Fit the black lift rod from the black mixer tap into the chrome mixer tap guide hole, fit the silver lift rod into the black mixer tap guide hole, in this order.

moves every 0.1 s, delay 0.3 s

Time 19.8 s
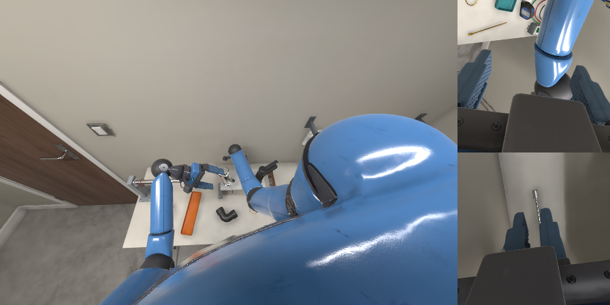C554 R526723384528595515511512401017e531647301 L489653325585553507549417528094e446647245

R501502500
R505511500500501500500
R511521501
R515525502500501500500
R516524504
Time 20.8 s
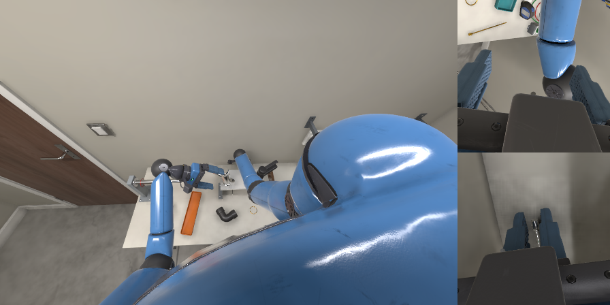C554 R534737386528595514509512401017e532644308 L489653325585553507549417528094e446647245

hold
R501501500500501500483
hold
hold
R500501501
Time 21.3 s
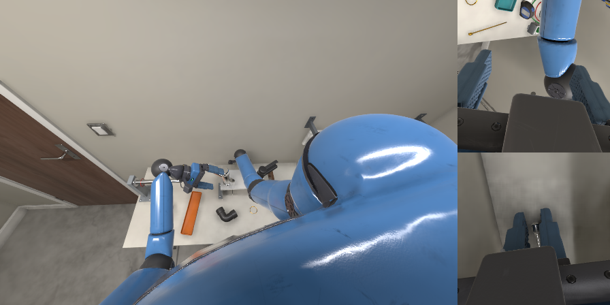C554 R534737386528595514509512401017e532644308 L489653325585552507549417528094e446647246

hold
hold
R499499500
R493489497
R487476495
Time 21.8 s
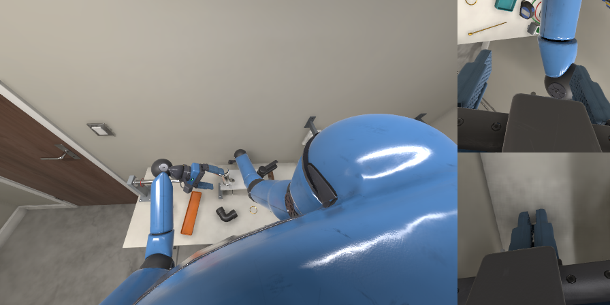C554 R534737386528595514509512401007e532644309 L489653325585552507549417528094e446647246

R490463496502500498500
R497453499505501496500
R504449500508501495500
R509448501510499493500
R513447499512498491500
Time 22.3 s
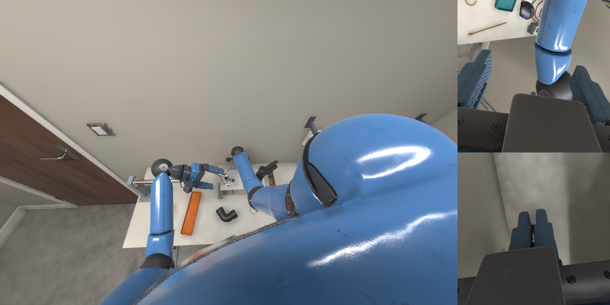C554 R530724385530594517509515401007e532647302 L489653325585552507549417528094e446647245

R516447496514497489500
R518448493515495487500
R519448490516494486500
R518448487516493485500
R517448484516492483500
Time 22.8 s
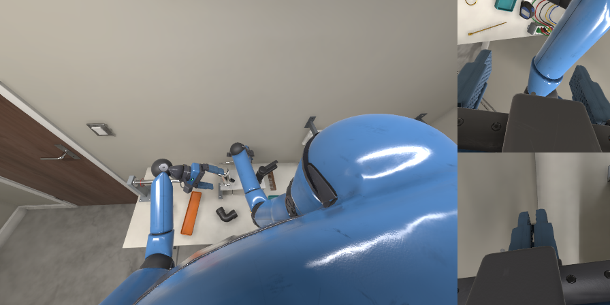C554 R538693383544580541518537409007e536651283 L489653325585552506549417528094e446647245

R514449481516491481500
R510450477516490480500
R504451473515488478500
R498453469514488475500
R493456467513489474500
